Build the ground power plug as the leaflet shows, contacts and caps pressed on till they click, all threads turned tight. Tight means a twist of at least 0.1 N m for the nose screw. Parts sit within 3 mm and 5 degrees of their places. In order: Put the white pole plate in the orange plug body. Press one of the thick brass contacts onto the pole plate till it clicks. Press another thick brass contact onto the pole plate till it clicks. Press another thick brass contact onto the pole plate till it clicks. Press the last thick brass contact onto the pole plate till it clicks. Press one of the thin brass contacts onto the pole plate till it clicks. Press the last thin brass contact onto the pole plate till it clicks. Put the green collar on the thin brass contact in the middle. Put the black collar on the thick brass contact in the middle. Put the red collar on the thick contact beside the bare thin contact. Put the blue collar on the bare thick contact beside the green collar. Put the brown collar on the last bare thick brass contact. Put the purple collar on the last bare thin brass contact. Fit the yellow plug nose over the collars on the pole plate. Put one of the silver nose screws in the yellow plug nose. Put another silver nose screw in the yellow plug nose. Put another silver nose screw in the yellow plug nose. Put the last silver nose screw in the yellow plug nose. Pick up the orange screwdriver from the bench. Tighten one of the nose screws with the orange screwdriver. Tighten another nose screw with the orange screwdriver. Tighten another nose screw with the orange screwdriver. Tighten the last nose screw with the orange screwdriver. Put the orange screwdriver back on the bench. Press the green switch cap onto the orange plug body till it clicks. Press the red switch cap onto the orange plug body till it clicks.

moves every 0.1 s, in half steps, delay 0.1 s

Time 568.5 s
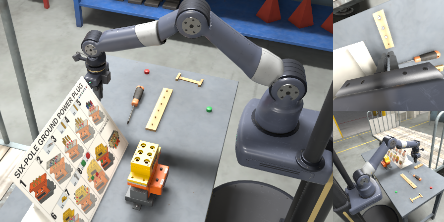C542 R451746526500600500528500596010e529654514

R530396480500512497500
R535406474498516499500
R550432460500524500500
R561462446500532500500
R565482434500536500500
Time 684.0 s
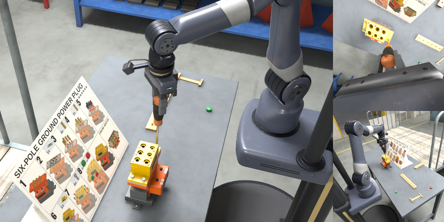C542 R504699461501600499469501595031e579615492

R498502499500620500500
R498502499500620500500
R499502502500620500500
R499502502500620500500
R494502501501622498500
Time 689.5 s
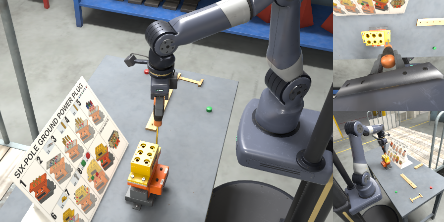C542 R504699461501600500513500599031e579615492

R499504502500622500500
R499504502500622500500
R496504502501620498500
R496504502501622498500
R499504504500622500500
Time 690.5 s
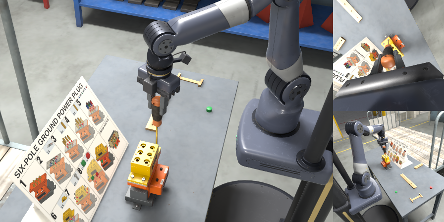C542 R503699461500600499571500430031e578615492

hold
hold
R503496502502512501500
R503490502
R502490501500464500500
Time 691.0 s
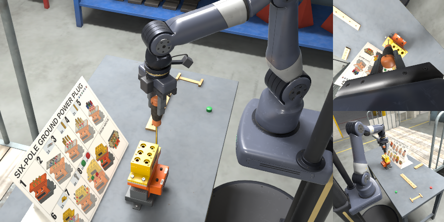C542 R503699461501600500560499420031e578616491

R503494500500410500500
R504498501499386502500
R507498500499380502500
R506498499500382500500
R504498501500382500500
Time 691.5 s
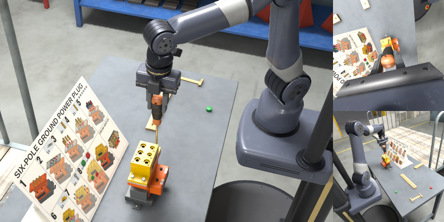C542 R503698461500600500599500483031e579615492

R504498501500380500500
R506498502500382500500
R505498504500384500500
R504498505500380500500
R504498505500380500500
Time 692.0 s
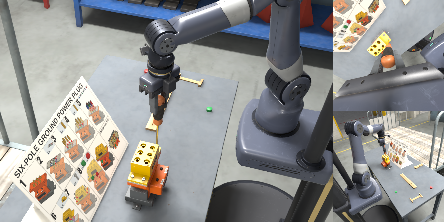C542 R504698460500600500559500581031e579615492

R504500505500382500500
R502500504500382500500
R501498506500380500500
R501498506500380500500
R499498504500380500500
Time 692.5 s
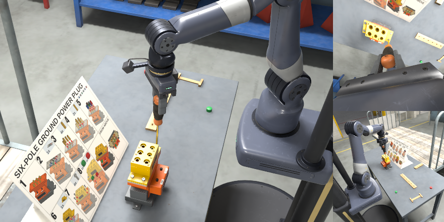C542 R504698461501600500452500588031e579615492

R501498506499382502500
R501498506499382502500
R498498503500382500500
R495498504500380500500
R496500502500380500500
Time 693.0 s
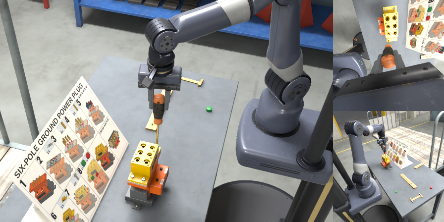C542 R504698462500600500400500496031e579615492

R500500503499388502500
R500506503499420502500
R500510503
R502508501500534500500
R503504502501590498500
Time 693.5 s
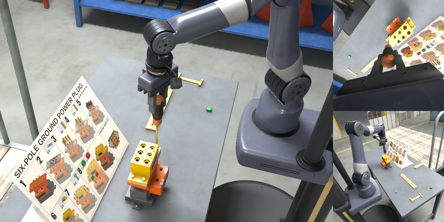C542 R503699462500600499434500425031e578615492

R504502501501614498500
R506502502500620500500
R506502502500620500500
R506502499500622500500
R506502499500622500500
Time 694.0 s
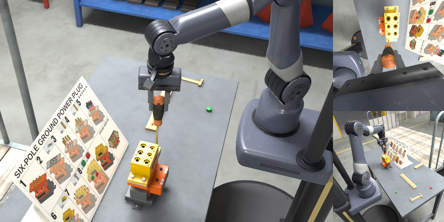C542 R504699462500600499401500512031e579615492

R504502498500622500500
R504502498500620500500
R502502497500620500500
R500502500498622499500
R498502499498622499500
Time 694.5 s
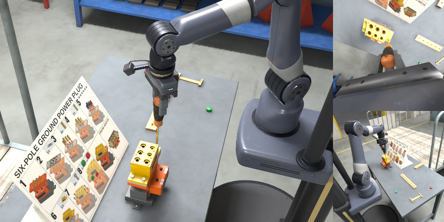C542 R505700461500600500458500591031e580615492

R498502499500620500500
R500502500500620500500
R497502500500620500500
R499502502500620500500
R494502501501622498500
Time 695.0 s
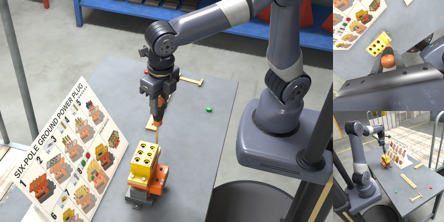C542 R504700461500600499572500569031e579615492

R496502502501620498500
R500502503502622501500
R499502504502622501500
R500502507500620500500
R498504506501612498500
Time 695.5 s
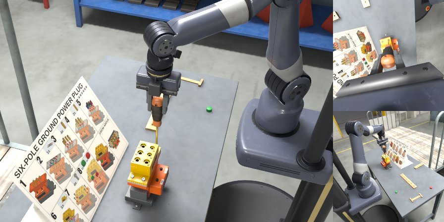C542 R503700460500600500597500475031e578615491

R499504504501570498500
R503502502502526501500
R503502502502506501500
hold
R499502502501502498500
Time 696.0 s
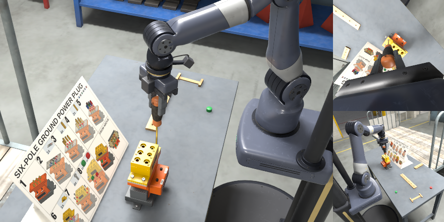C542 R503700461500600499562500422031e578615492

R502496504500510500500
R504490505
R504488501502464501500
R504494498502410501500
R504498498500386500500
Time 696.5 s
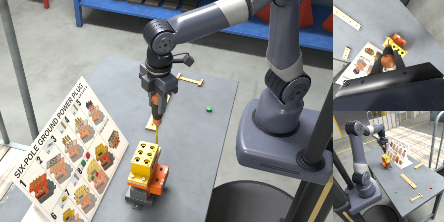C542 R503698461500600500568500427031e578615492

R502498501498382499500
R503498500500380500500
R504500501500382500500
R506498502500382500500
R506498502500382500500
